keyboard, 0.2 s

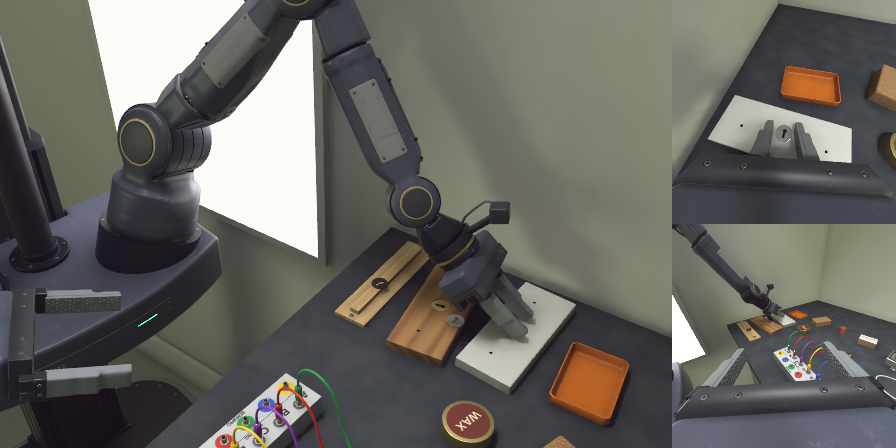R -227 483 486, 92 24 32, 34 -7 -94, 110. L 248 644 676, 67 67 -33, -45 0 -89, 29. Camera 675, 0 58 82, 100 1 0

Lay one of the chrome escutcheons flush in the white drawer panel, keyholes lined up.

L> s1 z10
